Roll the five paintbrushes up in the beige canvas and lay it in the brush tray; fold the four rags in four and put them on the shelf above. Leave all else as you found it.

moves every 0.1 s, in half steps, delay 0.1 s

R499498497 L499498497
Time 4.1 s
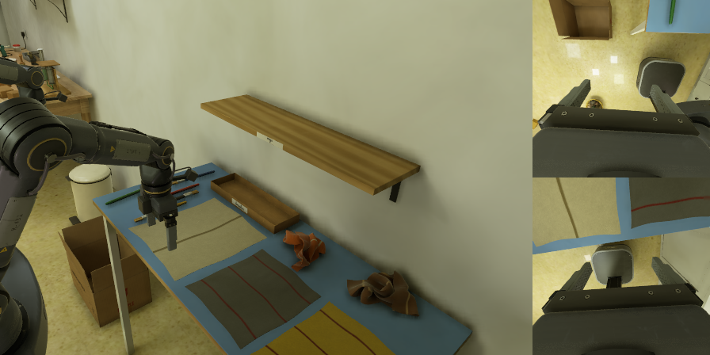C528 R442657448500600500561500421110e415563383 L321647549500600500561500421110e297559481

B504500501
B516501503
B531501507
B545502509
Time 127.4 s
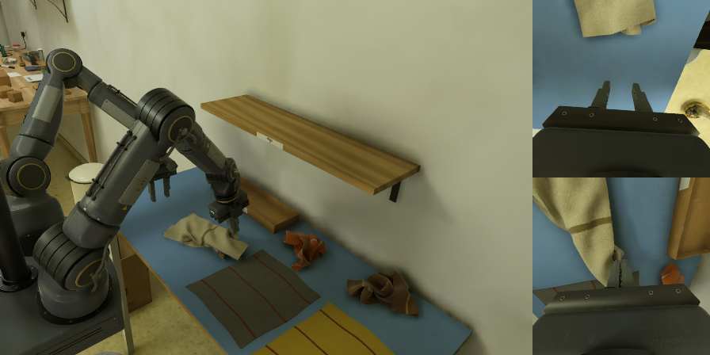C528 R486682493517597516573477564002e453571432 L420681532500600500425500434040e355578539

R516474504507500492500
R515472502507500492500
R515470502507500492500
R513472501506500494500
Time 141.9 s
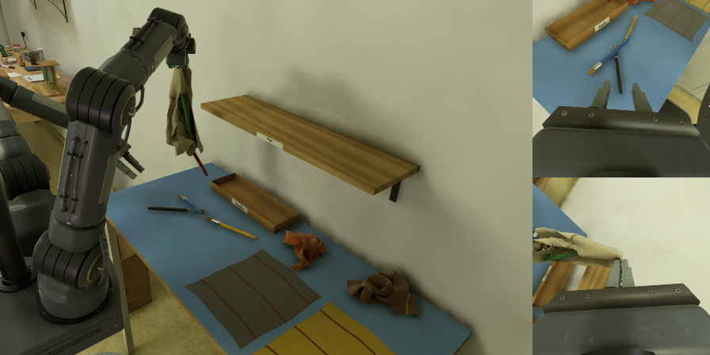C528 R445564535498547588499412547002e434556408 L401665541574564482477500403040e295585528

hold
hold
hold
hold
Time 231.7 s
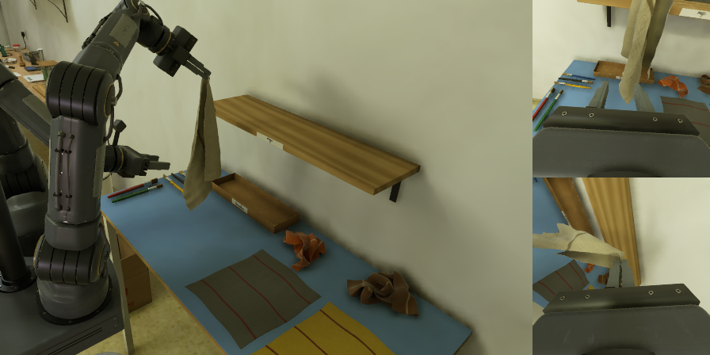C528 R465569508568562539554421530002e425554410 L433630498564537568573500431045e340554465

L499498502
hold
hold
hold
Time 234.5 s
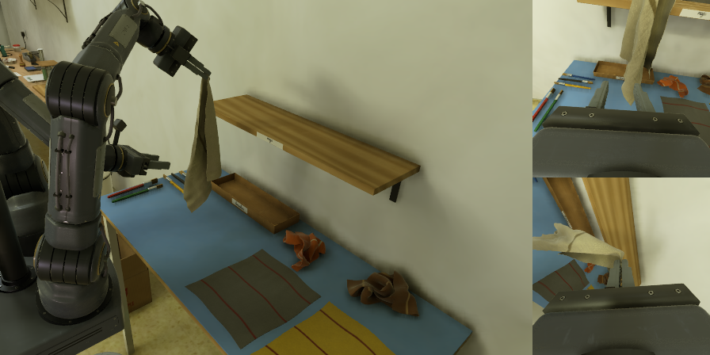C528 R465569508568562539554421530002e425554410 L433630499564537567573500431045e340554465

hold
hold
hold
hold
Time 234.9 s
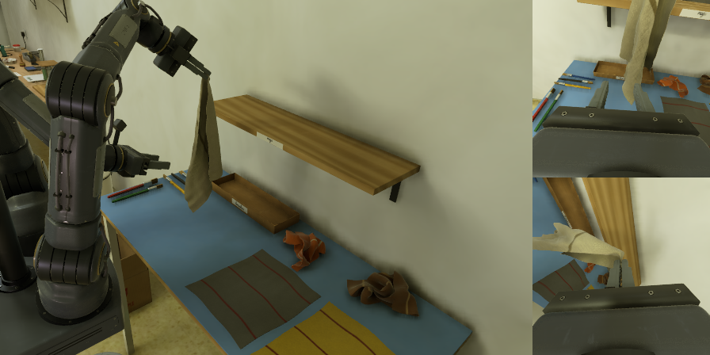C528 R465569508568562539554421530002e425554410 L433630499564537567573500431045e340554465

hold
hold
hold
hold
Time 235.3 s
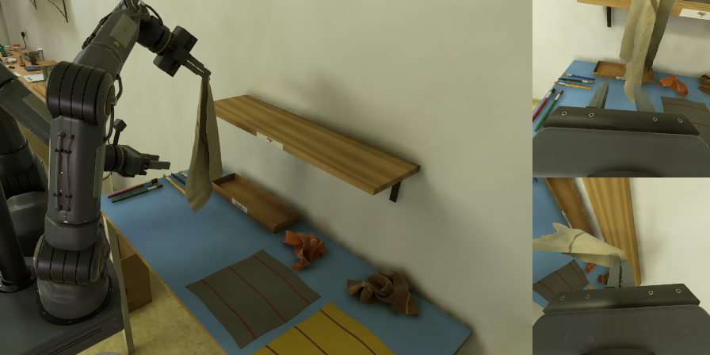C528 R465569508568562539554421530002e425554410 L433630499564537567573500431045e340554465

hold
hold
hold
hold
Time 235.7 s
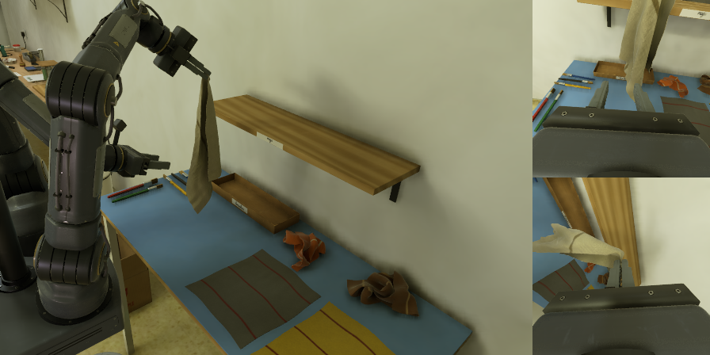C528 R465569508568562539554421530002e425554410 L433630499564537567573500431045e340554465

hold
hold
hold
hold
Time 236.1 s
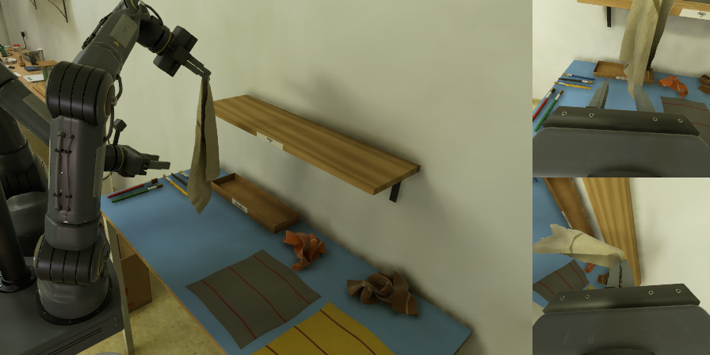C528 R465569508568562539554421530002e425554410 L433630499564537567573500431045e340554465

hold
L516496525500512500497e497500501
L531494552503522499500e501498514
L532494562504526500500e507494541
L531494559504528500500e510492560
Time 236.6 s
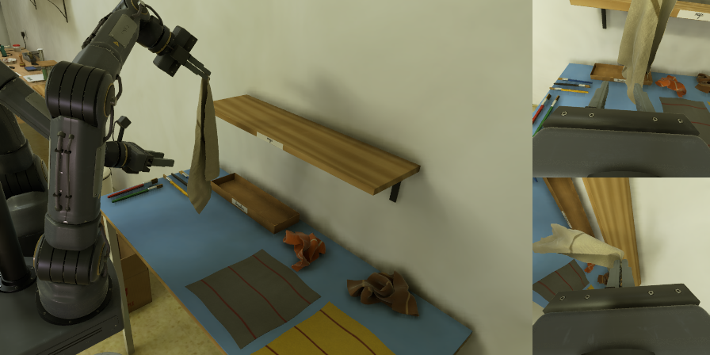C528 R465569508568561539554421530002e425554410 L436629502567537564569500427045e340554466

L527494550504528500496e506494567
L524496543504528500497e501498572
L521496540503528499500
L518494533503526499500
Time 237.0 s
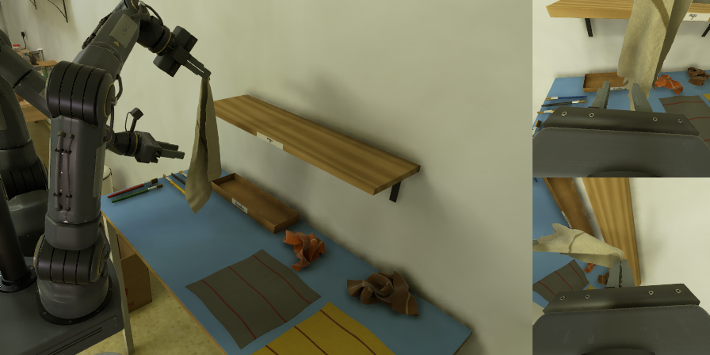C528 R465569508568561539554421530002e425554410 L443629514579536550553504415039e342552480

L515494527505528498500e494504552
L510496519505528498497e492504543
L505498512504528500500e489506540
L503496506504526500500e489506533
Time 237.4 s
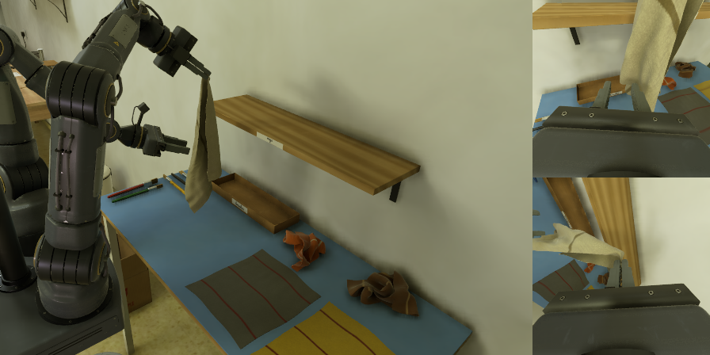C528 R465569508568561539554421530002e425554410 L447628521588534532532506406036e340553492

hold
L500498500502506501500
hold
hold
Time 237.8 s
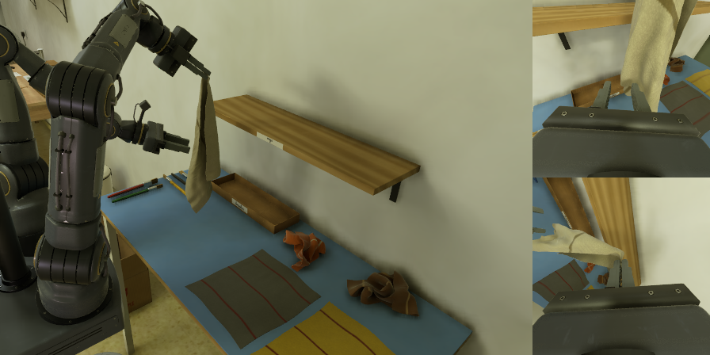C528 R465569508568562539554421530002e425554410 L448628523591534522521508403036e339554496

hold
hold
hold
L498500495
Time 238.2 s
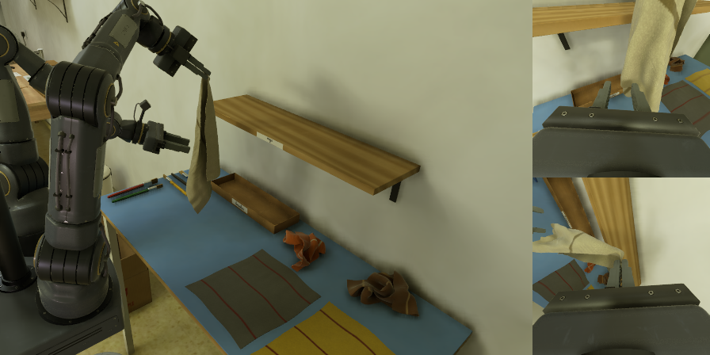C528 R465569508568562539554421530002e425554410 L448628523591534522521508402036e339554496

hold
hold
hold
L480498482497496501500
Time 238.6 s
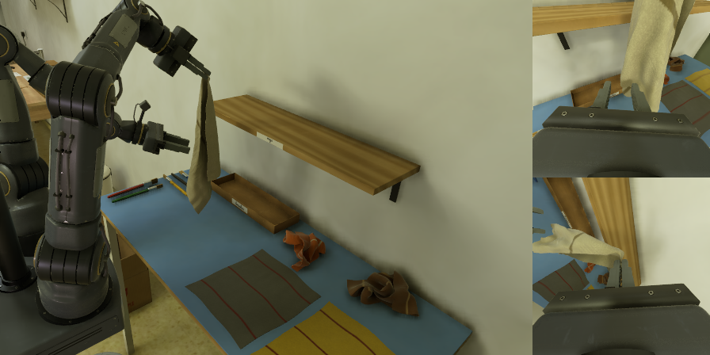C528 R465569508568562539554421530002e425554410 L448628522591534522521508402036e339554496

L462498465495490502497e460498485
L456500457495486502500e453500485
L457502458495486502500e455504495
L462506462494486503500
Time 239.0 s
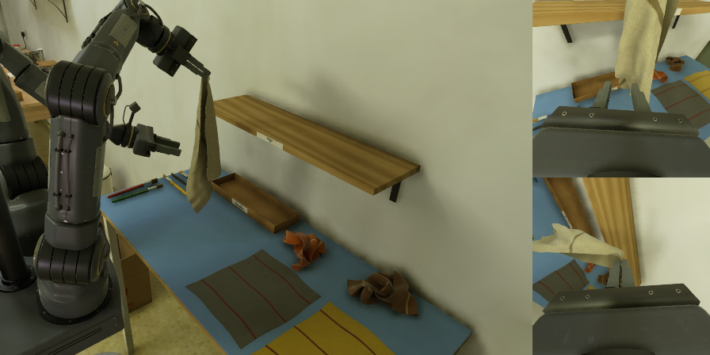C528 R465569508568562539554421530002e425554410 L442628517590535526526505404036e332554494

L468504468494486503500
L478506474494486503497
L486506481494486503496
L498504483496486503500
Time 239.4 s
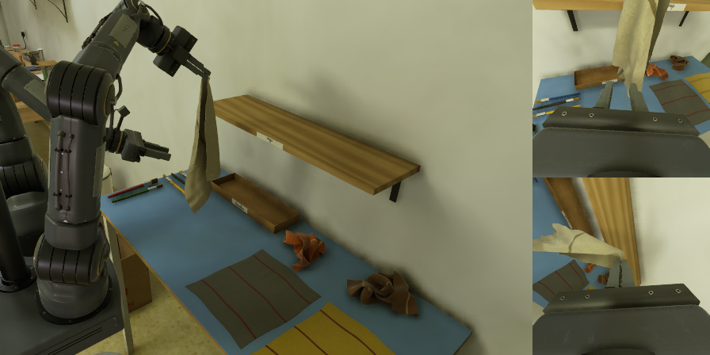C528 R465569508568562539554421530002e425554410 L435630510585539535537501407029e326555494

L512506479499484502500
L527508472499482502500
L539512462499484502500
L548514456500484500500e570516379
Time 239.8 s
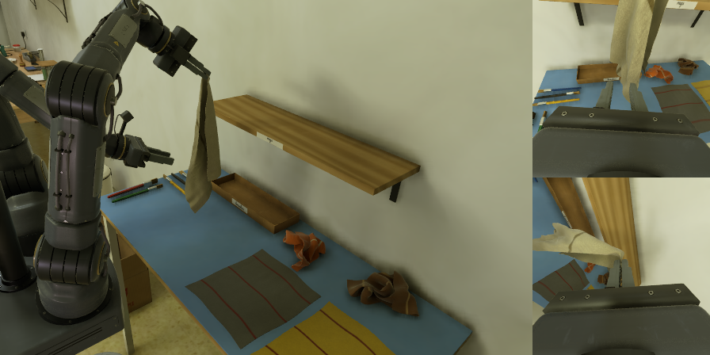C528 R465569508568562539554421530002e425554410 L438631505580541544548500412029e334553475

L549512454500484500500e564528382
L535508467500490500500e540520428
L513502485e516502495
L498500499498500499497e503490536
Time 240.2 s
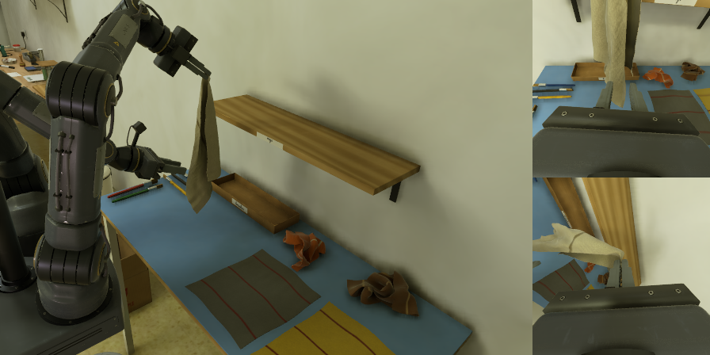C528 R465569508568561539554421530002e425554410 L447634497575541552556501417029e347557452

L509500491498496499500e513498510
L527504476500490500500e533512470
L528506470502490501500e534512476
L514504483500494500500e522500510
